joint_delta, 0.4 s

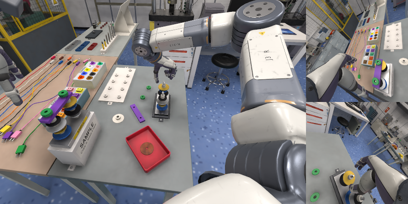R joints 118 50 -128 95 -100 101 -45, 541 -416 147, 0 -2 -100, -12 -99 2, 56, tips 15 11 124, 24 82 126, 6 82 125, -10 39 64, -21 40 57. L joints 105 29 -72 106 73 -101 73, 524 63 328, 0 0 -100, -100 0 0, 96, tips 15 12 123, 21 -106 124, 4 -106 125, -13 -107 122, -28 -104 102. Torso joints 603. Base. Head -36 45. Camera 116 -47 538, 58 -42 -70, -58 -81 0

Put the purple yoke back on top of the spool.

R480432537517547530578501t500499500i500500500m500500500r500501501l500500502 L500500500499500500499500 B500500500
